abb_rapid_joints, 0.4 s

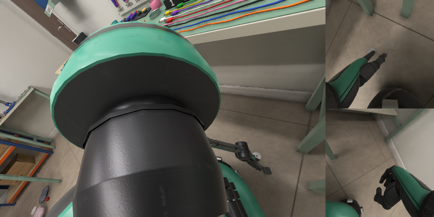R joints -5 18 -14 142 -11 -93 40, 348 -201 451, -33 1 -94, 88 -35 -31, 5, tips 18 32 106, 18 61 108, 7 44 74, -10 40 66, -21 39 60. L joints 16 16 -25 59 14 -39 42, 254 204 98, -56 -26 -79, -72 -32 62, 48, tips 69 -88 86, 35 -146 93, 6 -157 98, -23 -148 94, -49 -123 83. Torso joints 5. Base. Head 80 49. Camera 224 77 980, -28 65 -71, 84 -18 -50
T_ROB_R: MoveAbsJ [-4.6,18.3,-13.9,141.8,-10.9,-92.8,39.7], vmax, fine, tool0;
T_ROB_R: g_MoveTo 5.2;
T_ROB_R: Set_thumb [17.6,32.4,106.1];
T_ROB_R: Set_index [17.9,61.5,107.5];
T_ROB_R: Set_middle [6.5,43.7,73.9];
T_ROB_R: Set_ring [-10.1,40.2,66.1];
T_ROB_R: Set_little [-21.3,38.8,59.6];
T_ROB_L: MoveAbsJ [15.8,16.2,-25.2,59.1,14.3,-39.5,42.1], vmax, fine, tool0;
T_ROB_L: g_MoveTo 48.4;
T_ROB_L: Set_thumb [68.9,-87.9,86.4];
T_ROB_L: Set_index [34.6,-146.1,93.2];
T_ROB_L: Set_middle [5.6,-156.5,98.5];
T_ROB_L: Set_ring [-23.0,-147.9,93.5];
T_ROB_L: Set_little [-49.4,-122.8,83.4];
Set_torso [5.2];
Set_base [0.0,0.0,0.0];
Set_head [79.6,48.7];

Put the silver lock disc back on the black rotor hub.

T_ROB_R: g_MoveTo 5.4;
T_ROB_R: Set_thumb [17.6,32.5,106.1];
T_ROB_R: Set_index [17.7,61.2,107.4];
T_ROB_R: Set_middle [6.5,43.7,74.0];
T_ROB_R: Set_ring [-10.1,40.2,65.4];
T_ROB_R: Set_little [-21.1,39.5,58.9];
T_ROB_L: MoveAbsJ [22.9,13.0,-25.9,46.6,16.5,-35.0,38.6], vmax, fine, tool0;
T_ROB_L: Set_thumb [69.2,-87.9,86.1];
T_ROB_L: Set_index [34.7,-146.1,93.2];
T_ROB_L: Set_middle [5.5,-157.0,97.7];
T_ROB_L: Set_ring [-22.6,-147.8,93.3];
T_ROB_L: Set_little [-49.0,-124.2,82.2];
Set_base [0.1,-0.2,0.0];
Set_head [79.5,48.7];
